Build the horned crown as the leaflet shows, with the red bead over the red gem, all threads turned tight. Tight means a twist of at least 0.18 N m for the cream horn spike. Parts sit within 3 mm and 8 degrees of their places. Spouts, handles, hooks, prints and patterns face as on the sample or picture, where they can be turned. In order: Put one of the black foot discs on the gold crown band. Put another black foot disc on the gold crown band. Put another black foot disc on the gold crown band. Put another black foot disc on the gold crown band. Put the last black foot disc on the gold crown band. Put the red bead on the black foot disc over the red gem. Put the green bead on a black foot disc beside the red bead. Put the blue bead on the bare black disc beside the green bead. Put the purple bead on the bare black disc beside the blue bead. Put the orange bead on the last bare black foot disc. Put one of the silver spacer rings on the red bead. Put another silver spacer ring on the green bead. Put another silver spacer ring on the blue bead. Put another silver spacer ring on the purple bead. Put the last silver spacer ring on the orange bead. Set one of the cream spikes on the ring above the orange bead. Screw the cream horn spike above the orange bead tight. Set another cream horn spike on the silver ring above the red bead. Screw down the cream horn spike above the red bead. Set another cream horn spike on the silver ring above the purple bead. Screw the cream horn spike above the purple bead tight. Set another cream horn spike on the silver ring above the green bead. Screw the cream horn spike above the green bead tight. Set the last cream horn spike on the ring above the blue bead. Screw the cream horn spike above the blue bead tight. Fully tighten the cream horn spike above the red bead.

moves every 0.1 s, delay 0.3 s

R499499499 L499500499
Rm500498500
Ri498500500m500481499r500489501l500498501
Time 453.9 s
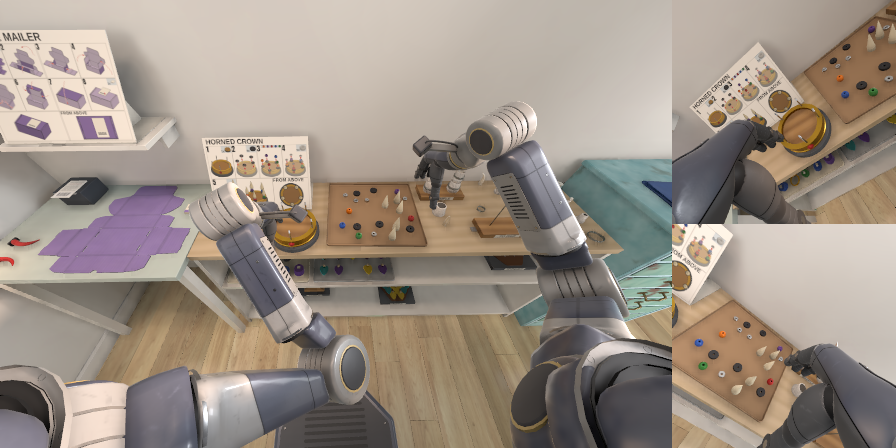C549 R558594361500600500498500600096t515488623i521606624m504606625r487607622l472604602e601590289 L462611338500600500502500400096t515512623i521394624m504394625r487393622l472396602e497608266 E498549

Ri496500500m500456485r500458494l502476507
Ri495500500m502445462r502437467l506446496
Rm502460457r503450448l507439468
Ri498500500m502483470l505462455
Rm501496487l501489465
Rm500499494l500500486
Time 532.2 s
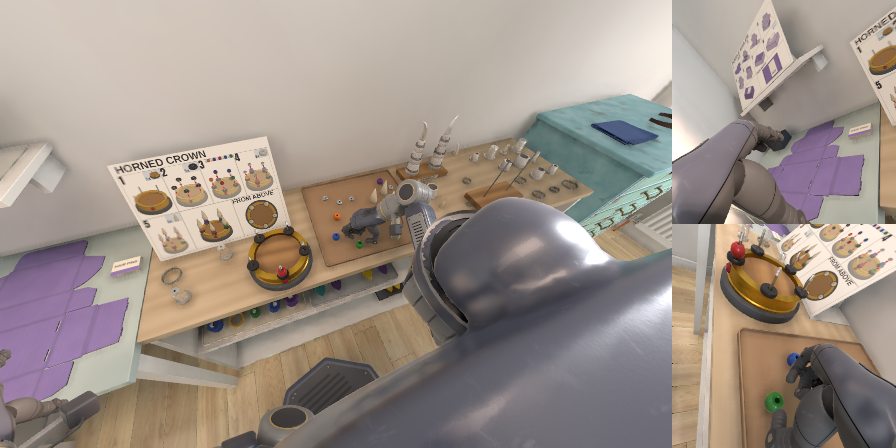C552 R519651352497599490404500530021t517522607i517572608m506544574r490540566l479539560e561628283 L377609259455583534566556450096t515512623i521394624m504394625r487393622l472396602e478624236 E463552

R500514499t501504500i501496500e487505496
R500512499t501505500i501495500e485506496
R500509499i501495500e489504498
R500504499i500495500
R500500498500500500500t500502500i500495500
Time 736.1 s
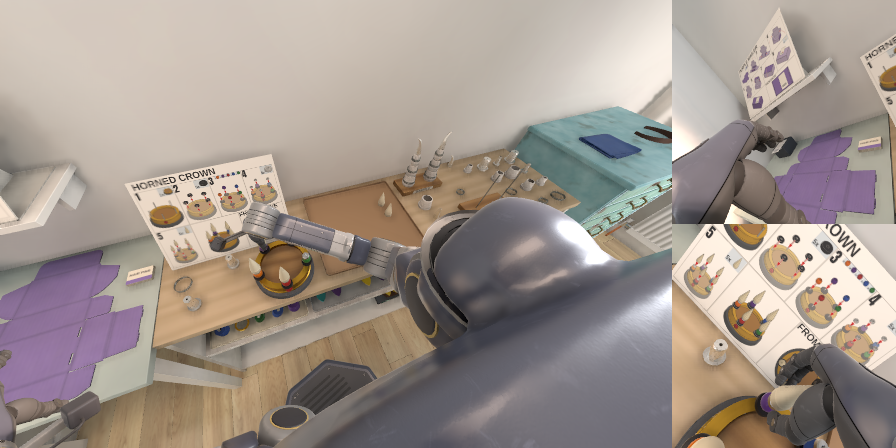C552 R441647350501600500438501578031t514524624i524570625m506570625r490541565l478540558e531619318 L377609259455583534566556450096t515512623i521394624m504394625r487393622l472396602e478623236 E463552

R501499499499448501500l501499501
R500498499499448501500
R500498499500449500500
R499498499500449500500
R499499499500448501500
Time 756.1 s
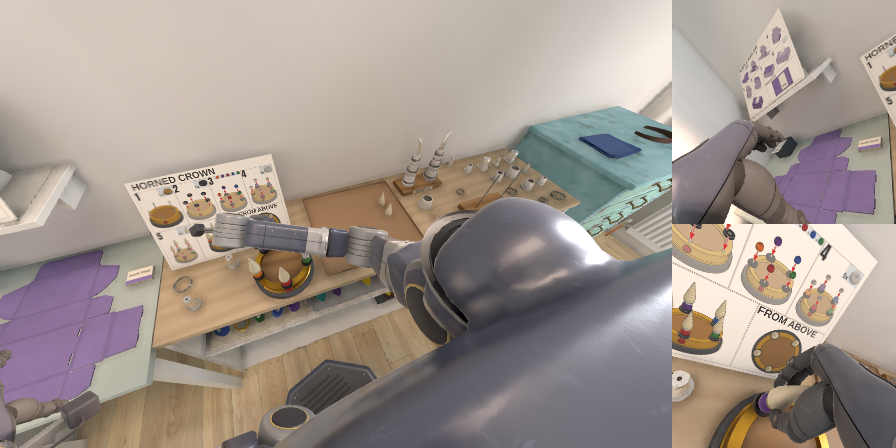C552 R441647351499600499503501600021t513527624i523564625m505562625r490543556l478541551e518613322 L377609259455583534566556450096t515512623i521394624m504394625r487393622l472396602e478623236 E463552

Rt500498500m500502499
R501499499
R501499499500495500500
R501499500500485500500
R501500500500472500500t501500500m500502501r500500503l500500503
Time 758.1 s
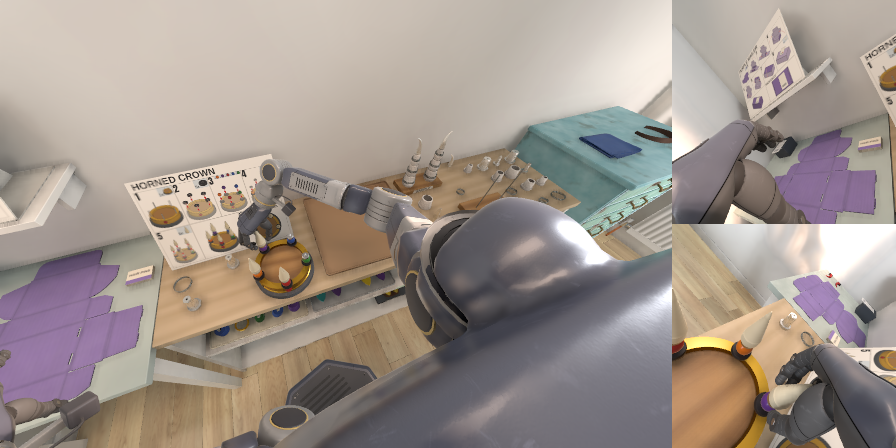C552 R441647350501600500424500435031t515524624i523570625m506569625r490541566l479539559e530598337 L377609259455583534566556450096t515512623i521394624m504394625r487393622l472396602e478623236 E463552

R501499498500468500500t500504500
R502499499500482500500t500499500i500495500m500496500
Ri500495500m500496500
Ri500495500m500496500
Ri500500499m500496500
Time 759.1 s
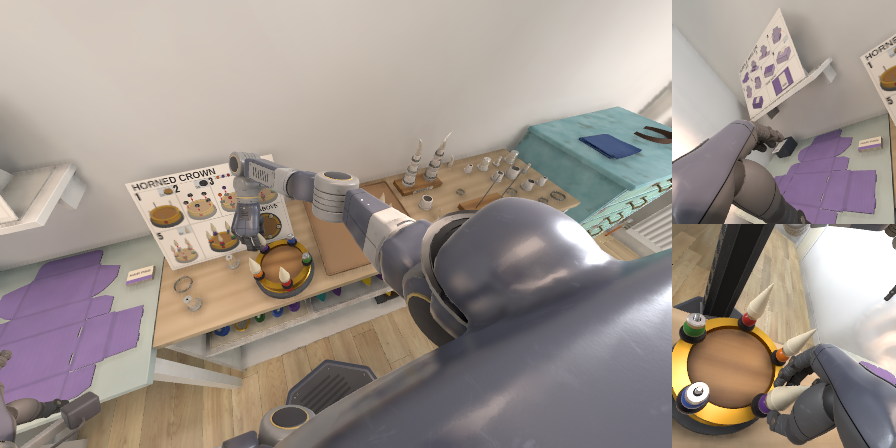C552 R441647350500600500491500400024t515524624i524563625m506563625r490541566l479539559e500584335 L377609259455583534566556450096t515512623i521394624m504394625r487393622l472396602e479623236 E463552

R502499500500552500500t504518495i498489497m500492497r500500497l501501498
R501499499500553501500l501501498e555525495
R501500499500553501500i498488496r500500497l500501498
R501500498500551500500r500500497l500500498e534529481
R501499498500550500500e519537472
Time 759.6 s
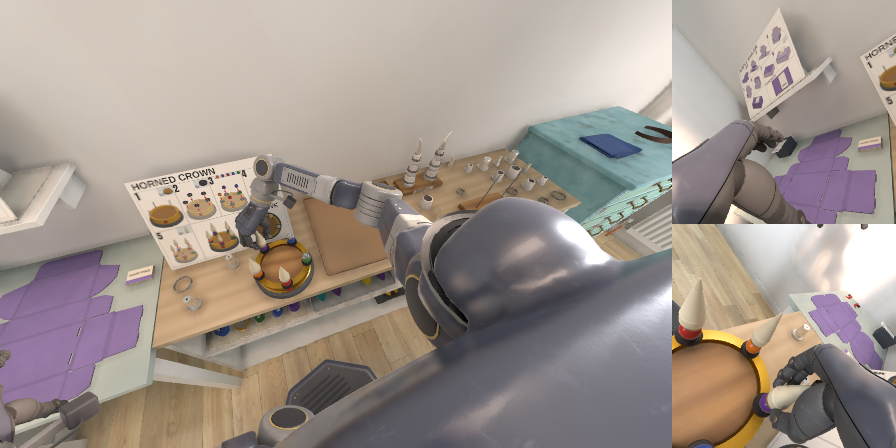C552 R441647350501600500425501434020t513528624i524563626m506562625r490541561l479540556e524594338 L377609259455583534566556450096t515512623i521394624m504394625r487393622l472396602e478624235 E463552

R501499498500549500500t507518495m499491496r499501497l500500498
R501499498501549500500
R501499498501550500500
R500499499500546500500t508517495r500501499l500501499
R500499499500536500500
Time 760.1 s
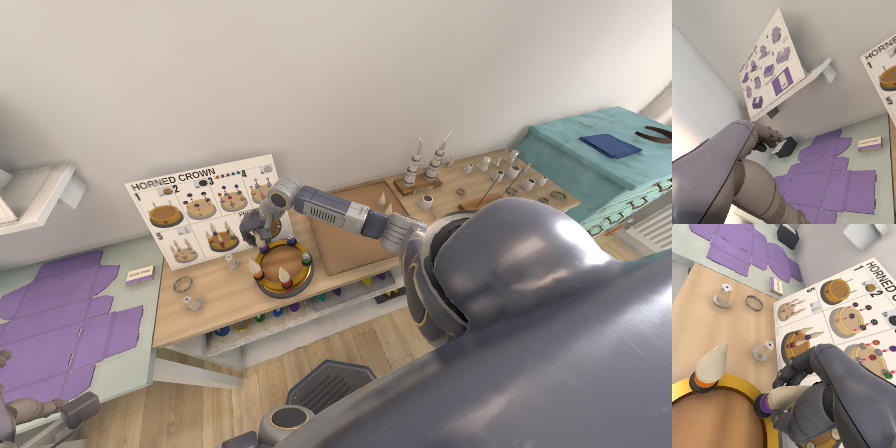C552 R441647350500600499403500523019t512528624i524562625m506562625r490541557l479540552e540610327 L377609259455583534566556450096t515512623i521394624m504394625r487393622l472396602e479623236 E463552

R500499499501528499500
R501499499501525499500t510517495r500501499
R501499499500524500500
R501499499500524500500
R501499499500524499500e480496502
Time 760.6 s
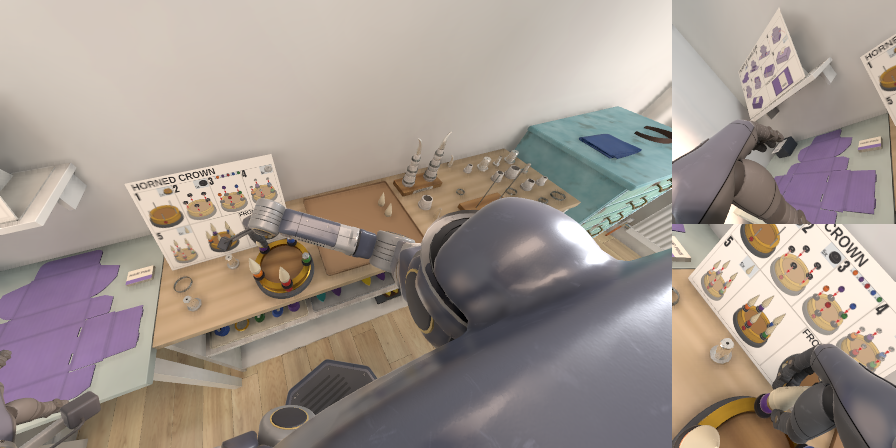C552 R441647350500600500440500580019t511528624i525561625m506562625r490542556l478542551e533617320 L377609259455583534566556450096t515512623i521394624m504394625r487393622l472396602e479623236 E463552

R501499499500524499500t512517495m500489496
R501499499500525500500
R501499499500525500500
R501499499500520499500
Rt513518495m499488495
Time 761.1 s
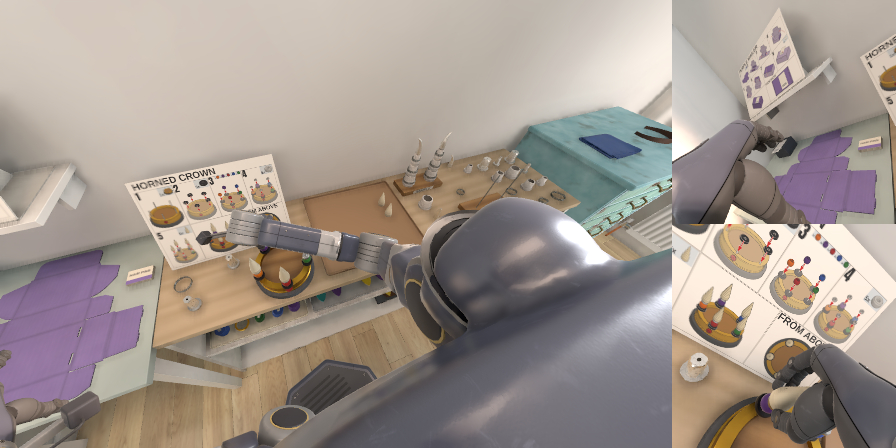C552 R441647350500600500480500598019t511528624i525560625m507563625r490543556l478542551e524617320 L377609259455583534566556450096t515512623i521394624m504394625r487393622l472396602e479623236 E463552

R503500498500503500500t507516495i497491497m499487494
R503499498t504517495i497490497m499485494
hold
R502499499500500500500
Rt502517495
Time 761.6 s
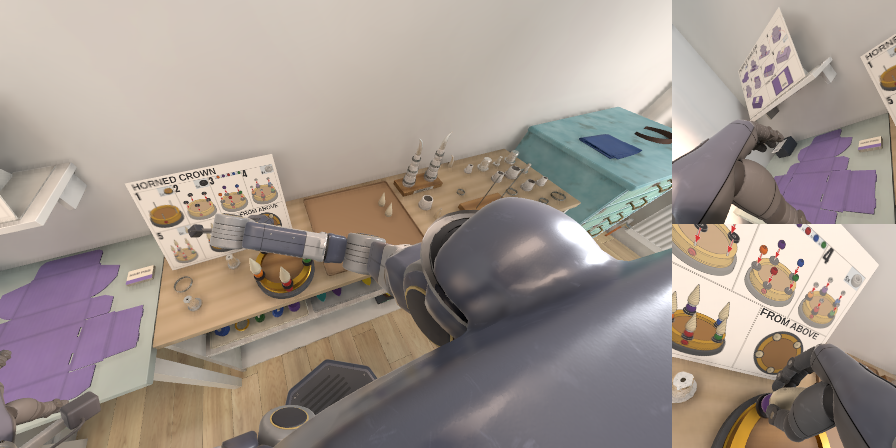C552 R441647350500600500503500600017t519529624i524559625m507564626r490543556l478542551e517616319 L377609259455583534566556450096t515512623i521394624m504394625r487393622l472396602e479623236 E463552

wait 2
Rt502512497i499494498m499490496
Rt501503499i500499499m500498499
R504500498t500499500i500501500m500501500
Rt500498500i499502500m500502500
Rt500496500i499503500m500503500
R502500499499500499500t500495500i499505500m500505500r500500501l500500501
Rt498491500i500513499m500508499r500500503
R500500499500500500500t498495500i499513499r500497505l501498505
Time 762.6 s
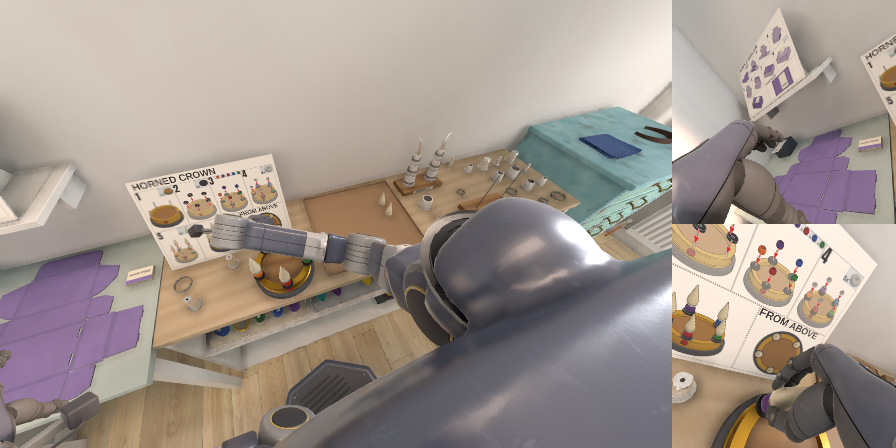C552 R441647350499600500503500600022t518527624i525562626m507566626r490543556l478542551e517616319 L377609259455583534566556450096t515512623i521394624m504394625r487393622l472396602e479623236 E463552

Ri500507500r500498506l500499503
Rt498500500i500501500m499501500r500499503l501497504
Ri500498500r500500502l501498503
R501499499r500500502l501499503
R501499499500497500500
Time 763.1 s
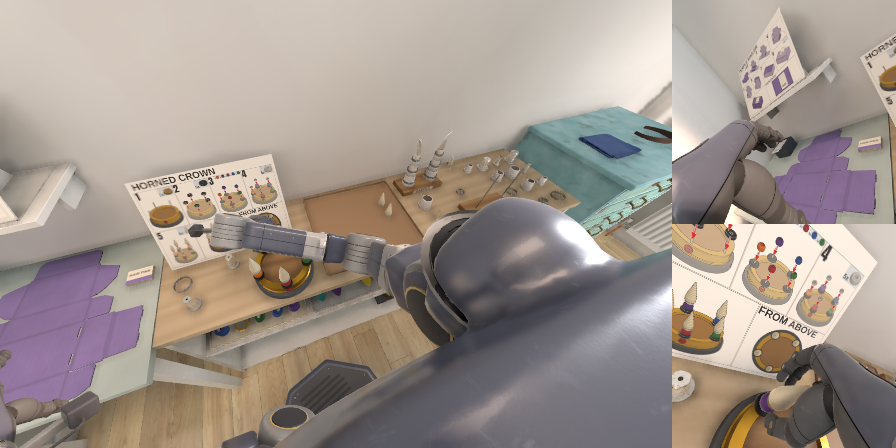C552 R441647350500600500504500600041t517519624i524576625m507574625r490540561l478540555e516616319 L377609259455583534566556450096t515512623i521394624m504394625r487393622l472396602e479623236 E463552

R501499499500487500500r500500502
R500499499500474500500r500500502l500500501
R501499500500461500500r500500502e534505502
R501499500500451500500
R501499499500448501500e537498506
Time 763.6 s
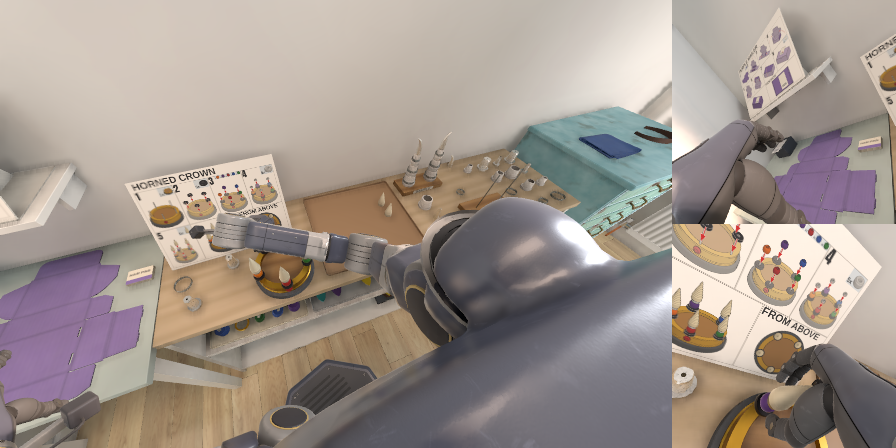C552 R441647350500600500495500600040t515519624i524574625m506574625r490540564l479539558e519616319 L377609259455583534566556450096t515512623i521394624m504394625r487393622l472396602e479623236 E463552

R500499499500451501500
R500498500500460501500
R500497500500472501500
R500491499500486501500
R501482499e500490510
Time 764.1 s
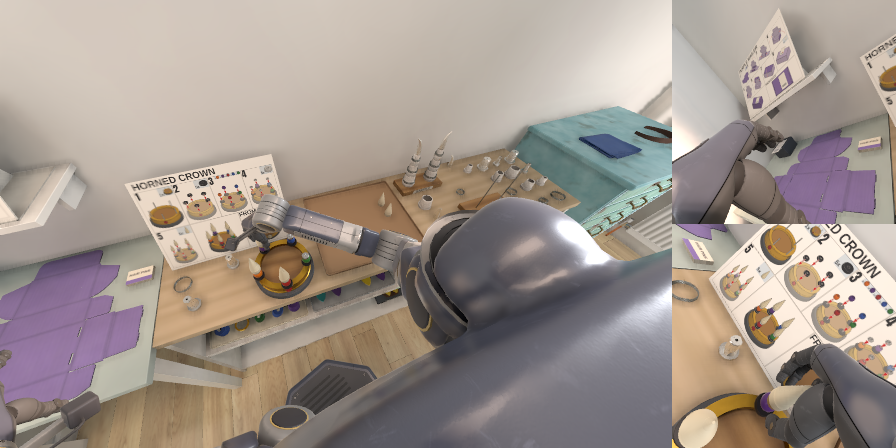C552 R441647350501600500421501561040t515519624i524574625m506574625r490540566l479538559e536616321 L377609259455583534566556450096t515512623i521394624m504394625r487393622l472396602e478623236 E463552

R501468499e497486514
R504459500e497483516
R513458505500501500500
R525466511500502500500
R538485516500502500500
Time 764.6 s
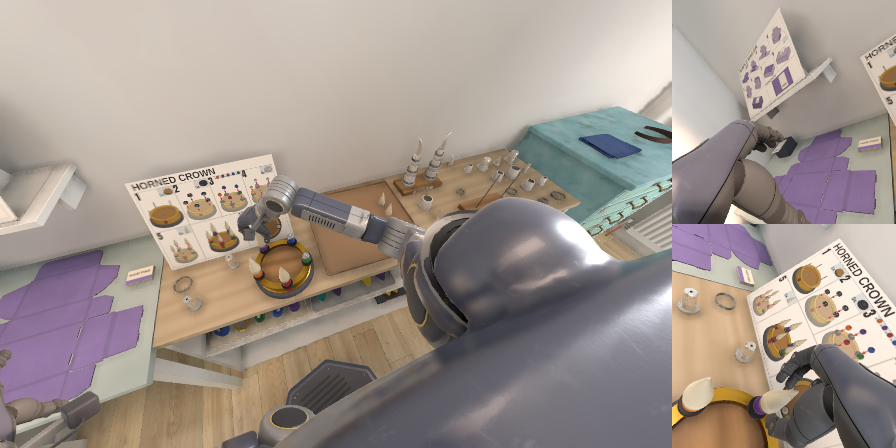C552 R441639350500600500408500539040t515519624i524574625m506574625r490540566l479538559e539611327 L377609259455583534566556450096t515512623i521394624m504394625r487393622l472396602e479623236 E463552

R545502519499503499500
R547509520499503499500e532509484
R547510521500503500500e531508482
R546510520500503500500e528508480
R546510520e524507481
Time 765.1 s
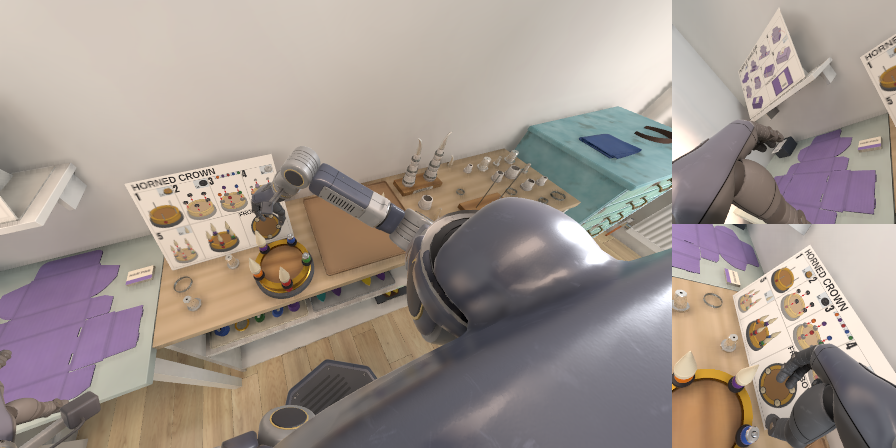C552 R457627357500600500409500542040t515519624i524574625m506574625r490540566l479538559e548609327 L377609259455583534566556450096t515512623i521394624m504394625r487393622l472396602e478623236 E463552

R546510520500502499500e522505482
R546510520500503500500e520504482
R546510520500503500500e518503483
R547510520500503499500e515502486
R546509520500503499500e513500488
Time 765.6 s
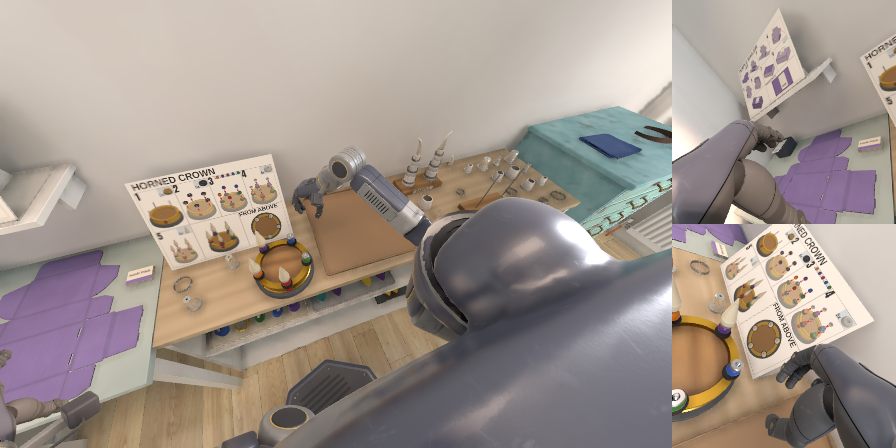C552 R482633368500600500412500547040t515519624i524574625m506574625r490540566l479538559e563613316 L377609259455583534566556450096t515512623i521394624m504394625r487393622l472396602e478623236 E463552

R546509520500503500500e513499490
R546509520501503500500e512497492
R546509520501503499500
R546509520500503499500
R546510520500503500500
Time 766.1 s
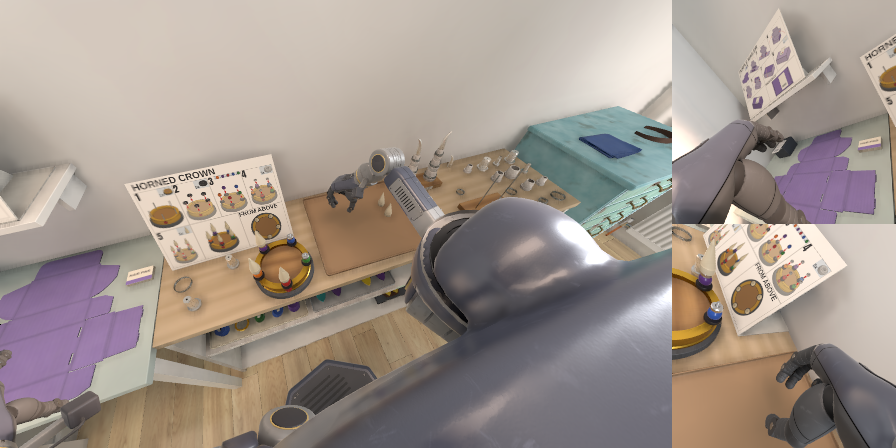C552 R508639379500600499414500552040t515519624i524574625m506574625r490540566l479538559e571614308 L377609259455583534566556450096t515512623i521394624m504394625r487393622l472396602e478623236 E463552

R546510520
R545510519500502500500e509490505
R545511519500503499500e508488507
R542515518501503499500e504491507
R530524513501502500500e499496506
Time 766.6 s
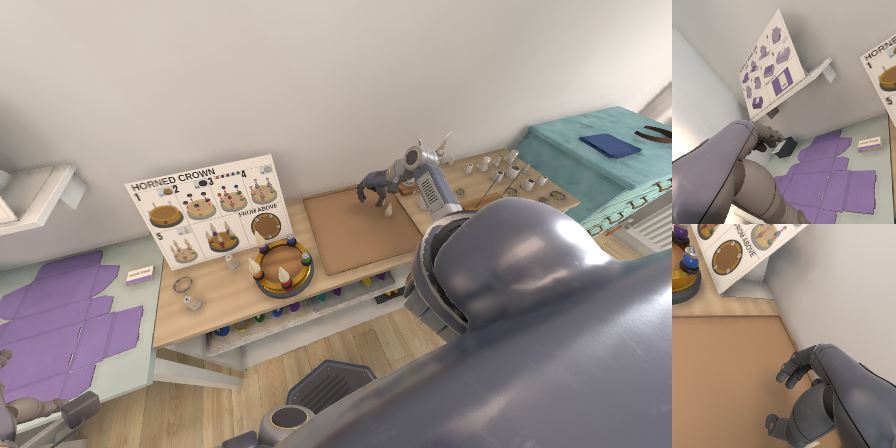C552 R534645390500600500417500556040t515519624i524574625m506574625r490540566l479538559e575611306 L377609259455583534566556450096t515512623i521394624m504394625r487393622l472396602e478623236 E463552

R518529507
R508524502
R502516500
R500507499
hold
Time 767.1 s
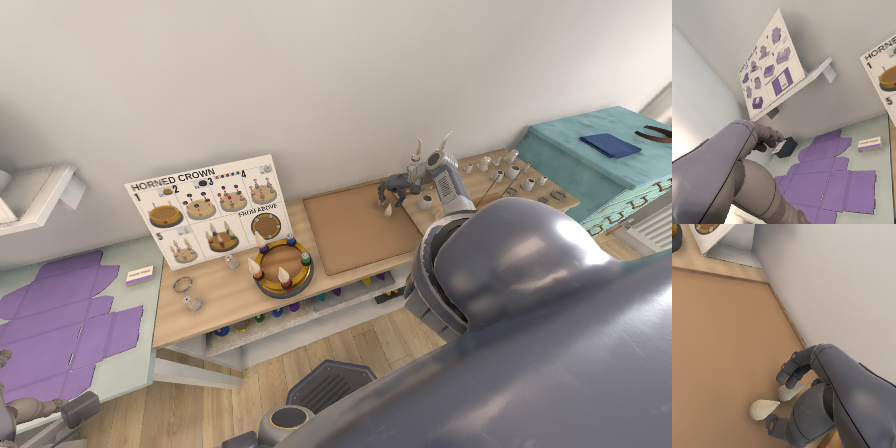C552 R553656399499600500419500559040t515519624i524574625m506574625r490540566l479538559e576608309 L377609259455583534565556450096t515512623i521394624m504394625r487393622l472396602e478623236 E463552

hold
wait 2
R499498499
R498498499
hold
hold
